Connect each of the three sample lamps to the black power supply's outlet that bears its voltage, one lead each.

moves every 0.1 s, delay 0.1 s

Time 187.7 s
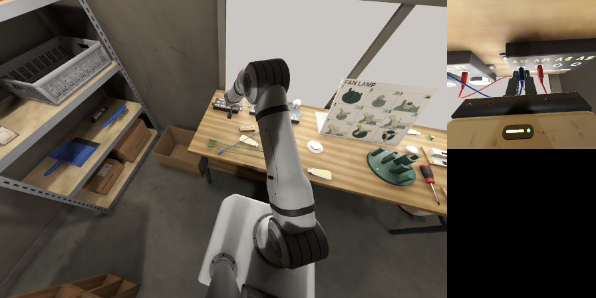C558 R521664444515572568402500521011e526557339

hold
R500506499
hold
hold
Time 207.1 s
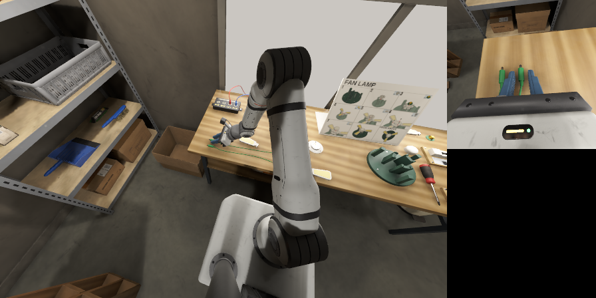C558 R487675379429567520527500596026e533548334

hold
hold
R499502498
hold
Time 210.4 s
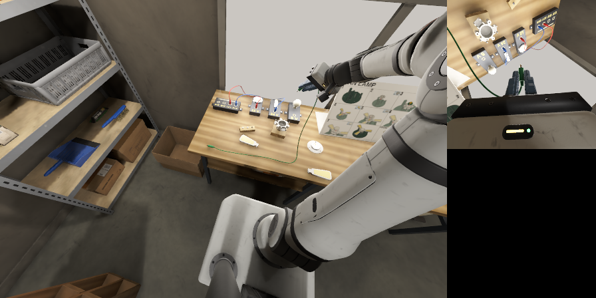C558 R586599392479574564416453527011e559514280

R532551542505490477500
R530554539504490478500
R527558535502491480500
R525560532501492482500
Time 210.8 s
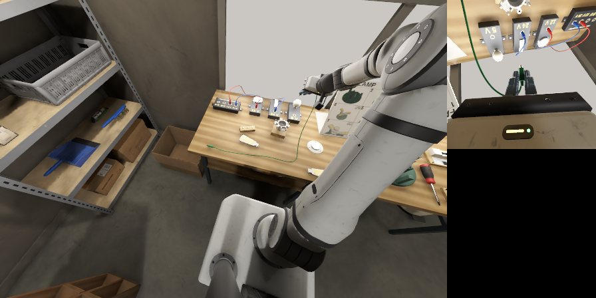C558 R599618408493574567403481511011e568523300

R521562527501494487500
R518561521501497492500
R514555515501499496500
R510546510
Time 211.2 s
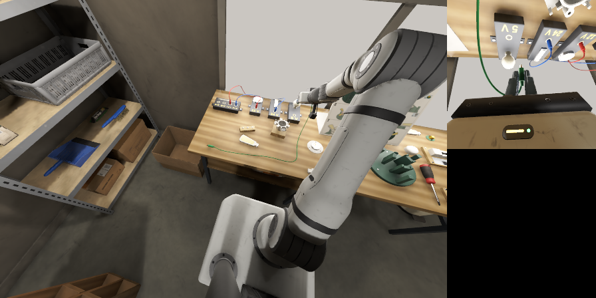C558 R608642419501575567400499502011e576537317

R506533505
R503522503
R501510501
hold
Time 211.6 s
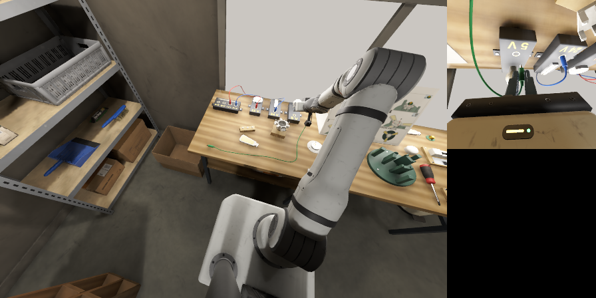C558 R611657422502575567400500502011e580546325

R500500500
hold
R500500500
R501501499
R502502498
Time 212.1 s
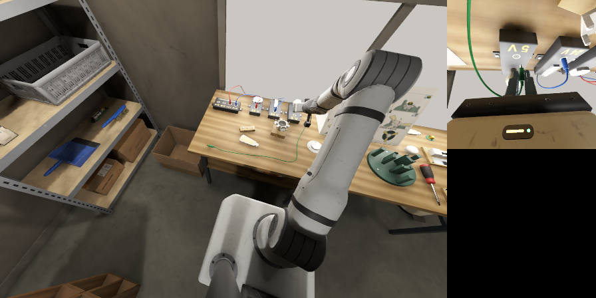C558 R611658422502575567400500502011e580547326

R503503498
R503504498
R503504498
R503504498
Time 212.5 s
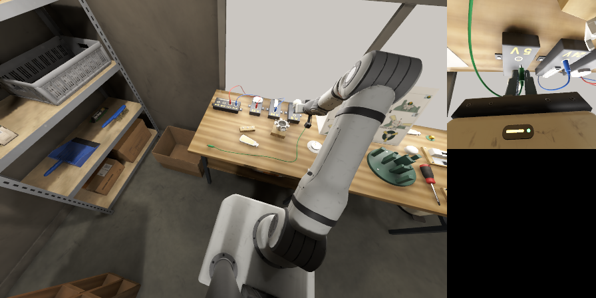C558 R612660421502575567400500502011e581548326

R503504498
R502504499
R501504499
R500505500
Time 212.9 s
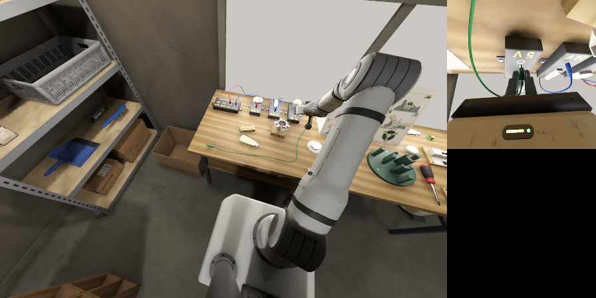C558 R613661420501575567400500502011e582548326

R500505500
R500505500
R500504500
R500506500
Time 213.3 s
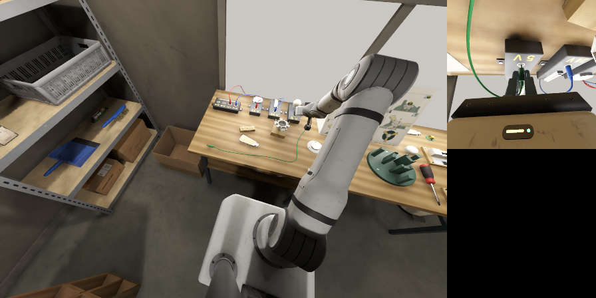C558 R613663421501575567400500502011e583550327

R500506500
R501507500
R501508500
R501509500
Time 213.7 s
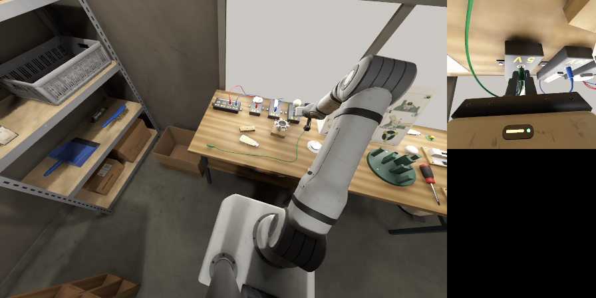C558 R613664421501574567400500502011e583550328

R501509500
R501509500
R501510500
hold
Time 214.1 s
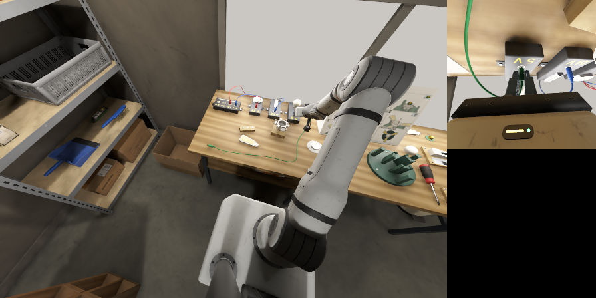C558 R613665421501574567400500502011e583551328

R501507500
R500501501499500500500
hold
hold
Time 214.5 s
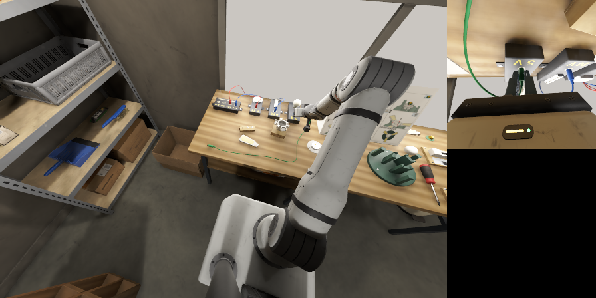C558 R613665420501574567400500502011e583551328

hold
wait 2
R501499500500501500500
R501497500
hold
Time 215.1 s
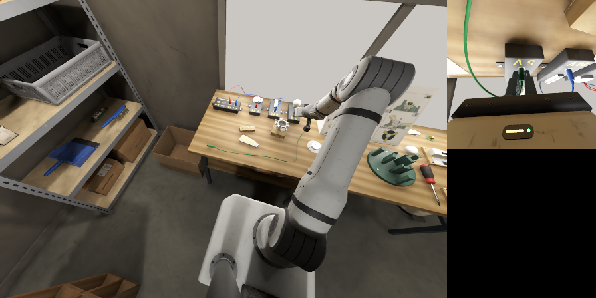C558 R613665420501574567400500502011e583551328

hold
R500499499500500500500
hold
hold
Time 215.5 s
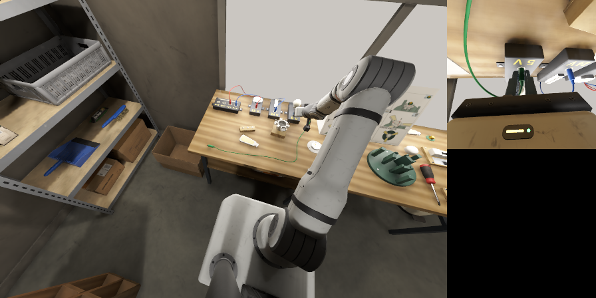C558 R613665420501575566400500502011e583551328

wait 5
R500499500500500500515
hold
hold
R500500499
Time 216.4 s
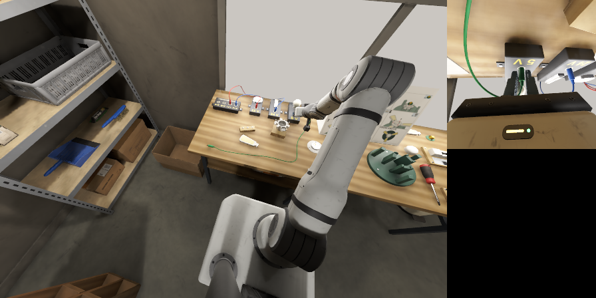C558 R613665421501575566400500502020e583551328

hold
R500496495
R500489487500501499500
R500481476499502499500
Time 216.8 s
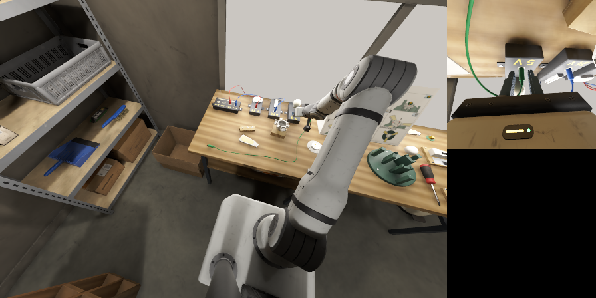C558 R613664419501575566400500502026e583550327

R500475466499503500500
R495469459499505504500
R487465455500507507500
R472466459500510513500
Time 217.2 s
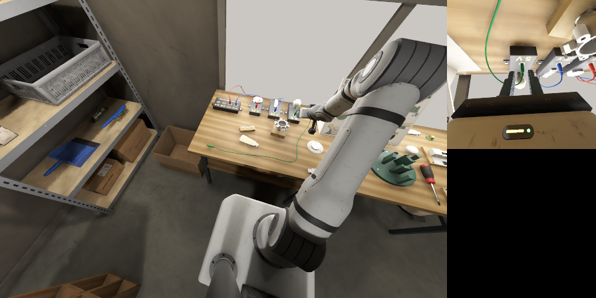C558 R612654405503575566400497508026e580539318

R457472465499513519500
R447480474499514524500
R444485479498514525500
R446488483498513526500
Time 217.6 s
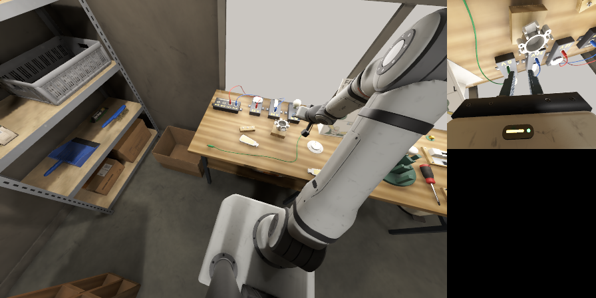C558 R595643392496575566407472525026e572526304

R447490486497513526500
R448493487496513526500
R450495487494513525500
R451496487493513525500
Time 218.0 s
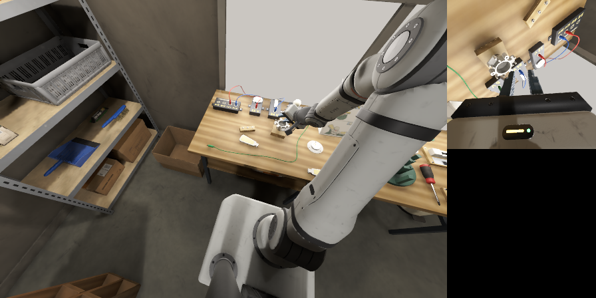C558 R574640387482574565428445543026e564521298

R453497487492512525500
R453499487491512525500
R454501487489511524500
R454502487488511524500
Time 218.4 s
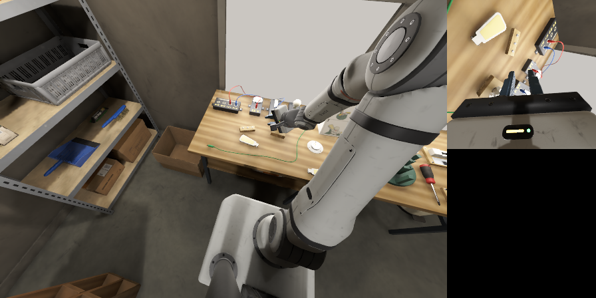C558 R555639382469572562459431560026e558519295

R454503486487511523500
R455505486485510522500
R454507486484509522500
R454509486483509521500
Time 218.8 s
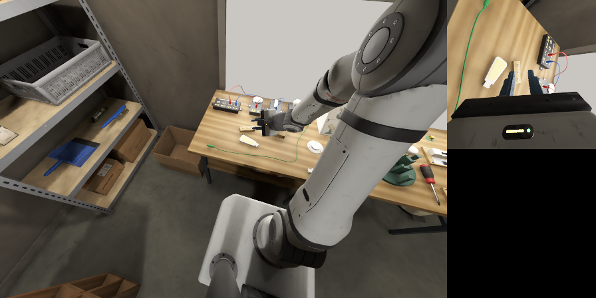C558 R537640376455571554491436576026e554519296

R453510486481509520500
R451512485480508519500
R450516485479508518500
R450521485477507516500
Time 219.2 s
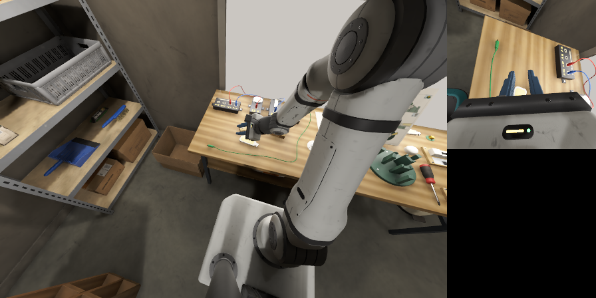C558 R517645371442570542516459590026e549521301

R451526486476506514500
R459530489479504510500
R469532493484502507500
R481528496489500504500
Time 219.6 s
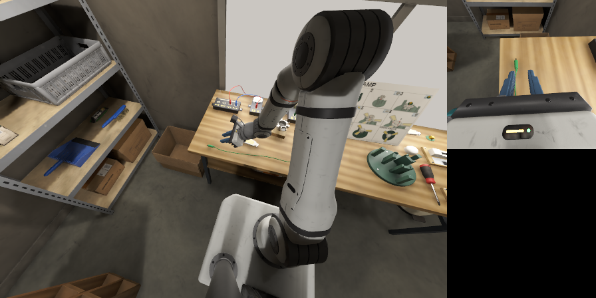C558 R499656366433569527529491595026e542528313

R489522498494499501500
R496513500497499500500
R499505500
R500501500
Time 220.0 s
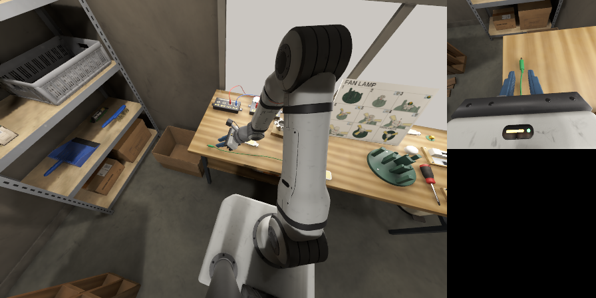C558 R495664365431570520528500596026e538535321

hold
hold
R495503502
R490506504
R484510505
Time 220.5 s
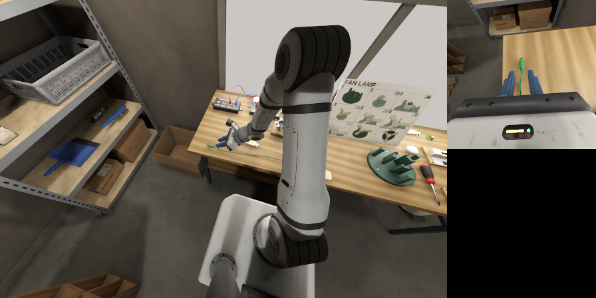C558 R494664366431570520528500596026e537536322

R482513505
R482516505
R485518505
R489516504
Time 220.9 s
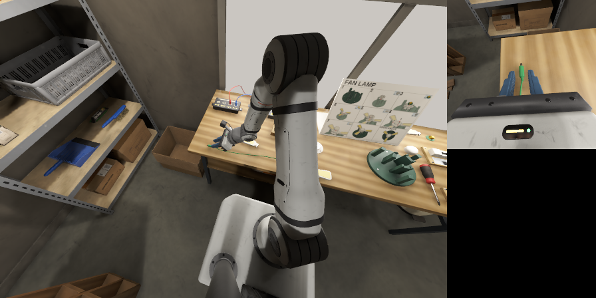C558 R487669368431570520528500596026e532540326

R493514502
R497509501
R499505500
R499502501
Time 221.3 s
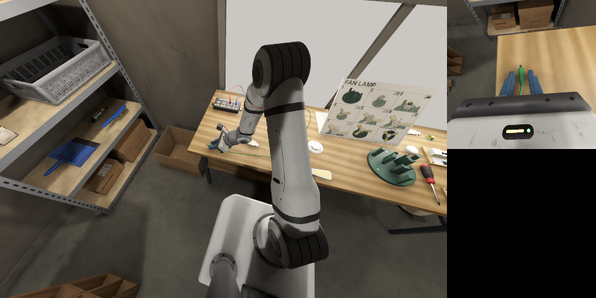C558 R484675369431570520528500596026e529545330

hold
R499502501500500500474
hold
hold
hold
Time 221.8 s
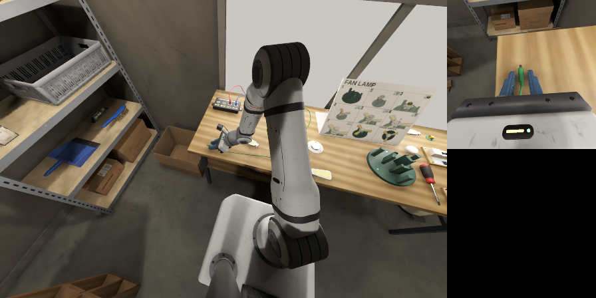C558 R484675369431569521528499596025e529545330

hold
hold
R499502499
hold
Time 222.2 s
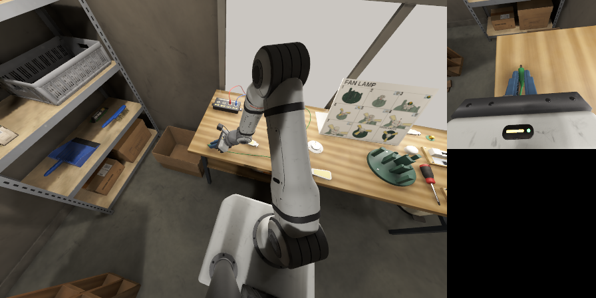C558 R484675369431569521528499596011e529545330

hold
R499494499
R499483500499499500500
R500465503502498499500
R502451505505497498500
R503439507511495496500
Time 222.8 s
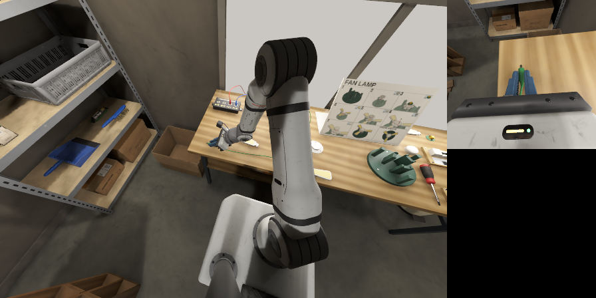C558 R484669369431570520527499596011e530540325

R504432508517493494500
R504429508521492491500
R504429509522491489500
R504432510522490488500
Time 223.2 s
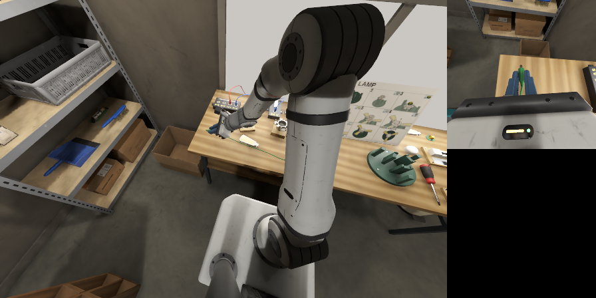C558 R485642373435570529518477596011e535524305

R505434511522490487500
R504437512521490485500
R504440514520490483500
R504444520519490482500
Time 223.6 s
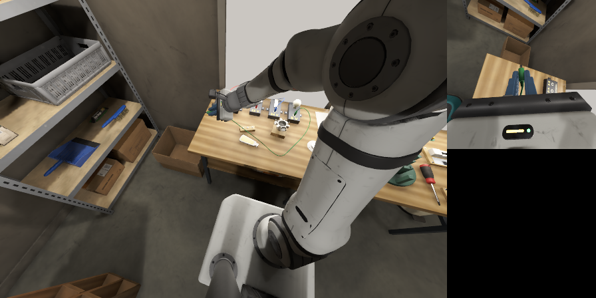C558 R487615377443570542498447585011e539515283

R505447525518490482500
R504453533517490481500
R504460540517490479500
R503473549516490478500
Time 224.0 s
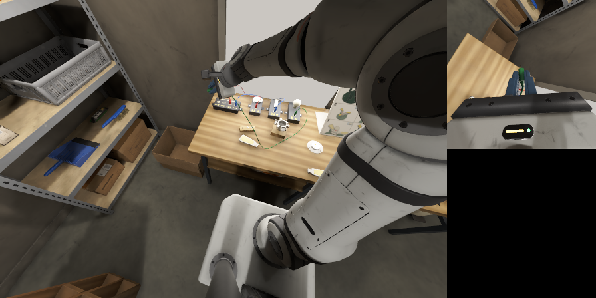C558 R489593387454571553472431567011e541513275

R502486555514489478500
R501501558513489477500
R501512559512490477500
R501524556511490476500
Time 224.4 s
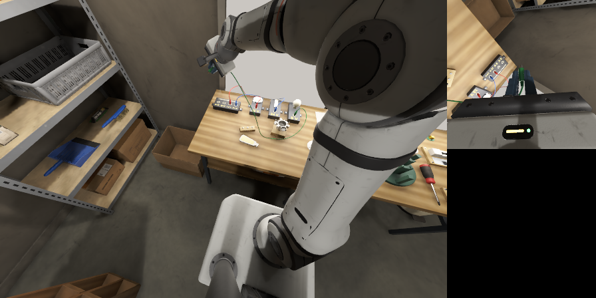C558 R490586408468572562442434547011e536516287

R501532553509490475500
R502543549508489475500
R503550545506489475500
R504558538505489475500
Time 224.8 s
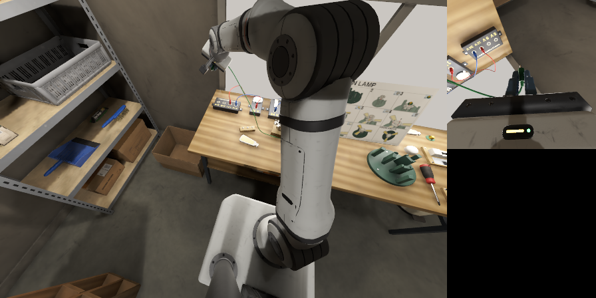C558 R490597429483572567417453529011e528526306

R503563533503490475500
R503568527502490476500
R504570523501491478500
R504570518500494484500
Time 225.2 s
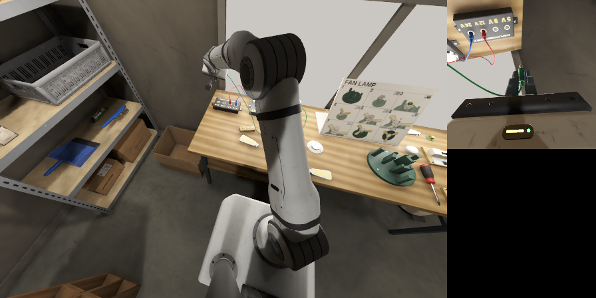C558 R491621444498573569402483514011e521541323

R503568514500496489500
R502560510
R502549507
R502534505
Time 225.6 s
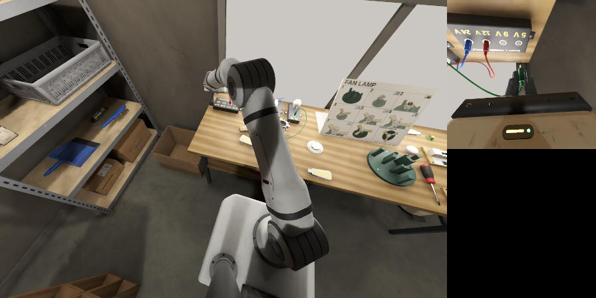C558 R491648450505572569400500508011e516557335

R501523503
R500512502
hold
hold
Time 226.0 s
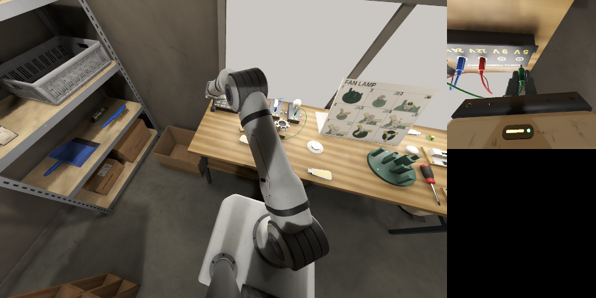C558 R492659452505572569400500508011e515564339

hold
R501501500
R501503500
R502505500
R501505501
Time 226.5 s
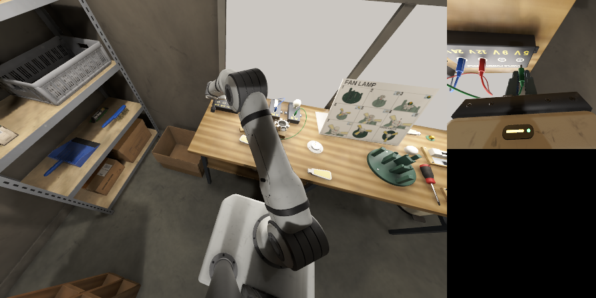C558 R492659452505573569400500508011e515564339

R501505501
R500505500
R500505500
R500504500
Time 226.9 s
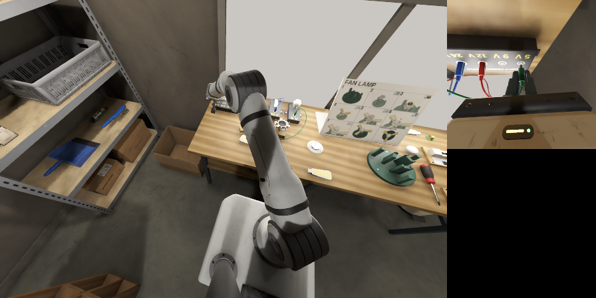C558 R492662452505573569400500508011e515565340

R500504500
R501505500
R501506500
R501507500500500499500
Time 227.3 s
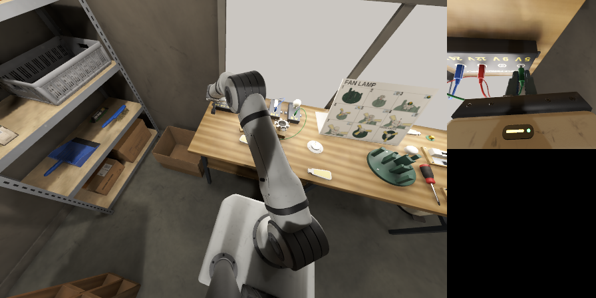C558 R492663452505572569400499508011e514566340

R501508500
R501509500
R501509500
R501510500
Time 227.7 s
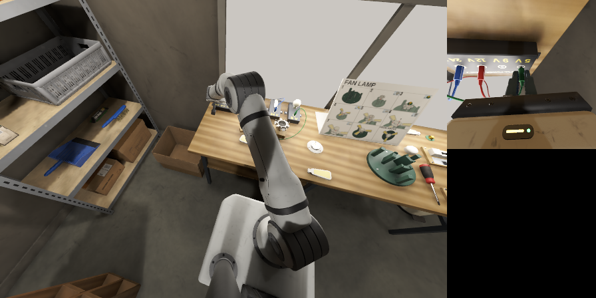C558 R492664452505572570400500507011e514567341

R501511500
R501511500
R501512500
hold
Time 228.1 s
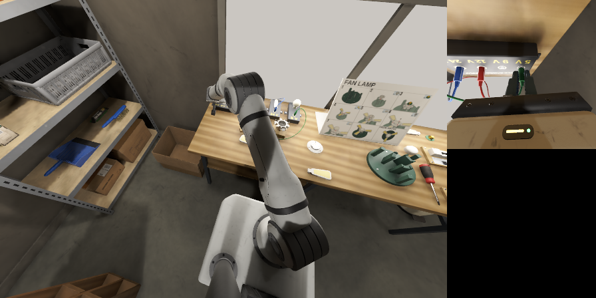C558 R492665452505572570400500507011e514568341

hold
R501503499
R501499499
R501498499
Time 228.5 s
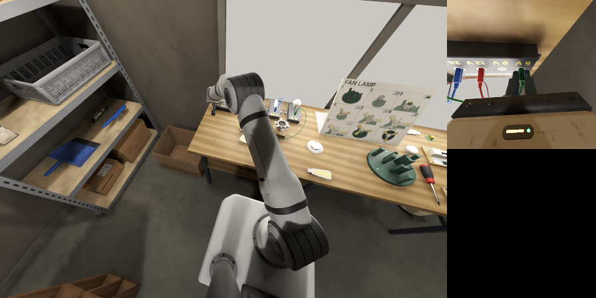C558 R492665452505572570400500507011e514568341

hold
hold
R500499499500500500500
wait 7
R500499500500500500515
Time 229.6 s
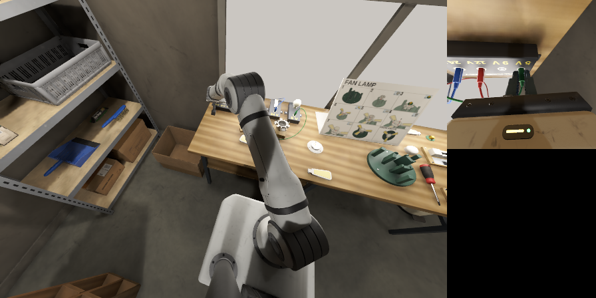C558 R492665452505572569400500507011e514567340

hold
hold
hold
hold
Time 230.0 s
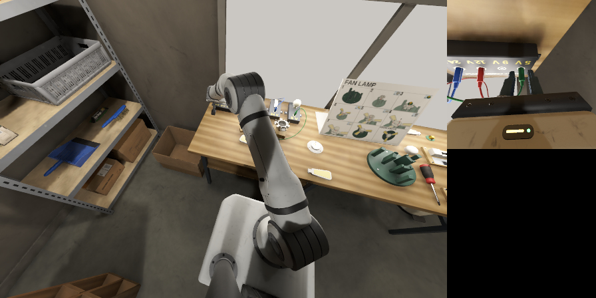C558 R492665452505572569400500507026e514567341

R500497495
R500492488
R500485480500501500500
R499480473
R498475466
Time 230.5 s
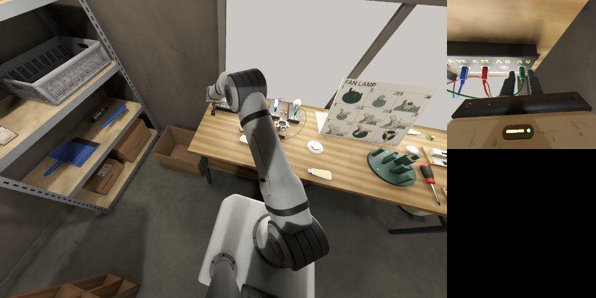C558 R492662448505572569400500508026e514563338

R497469462500500500534
R497464461
R498461462
R497460464
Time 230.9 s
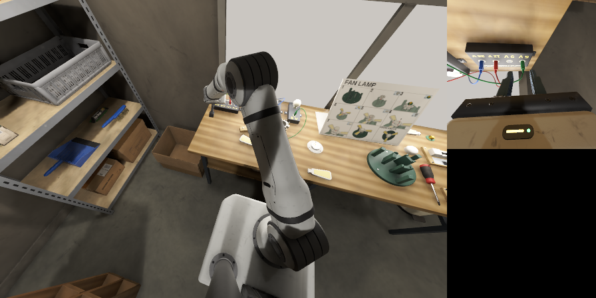C558 R491650434505572569400500508038e515548327

R498460466
R498464470
R499469475
R499477482
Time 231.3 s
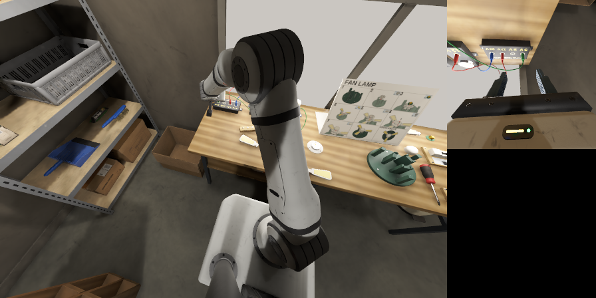C558 R490634420505572569400500508060e518534314

R499484488
R499491494
hold
R500500499500499500500
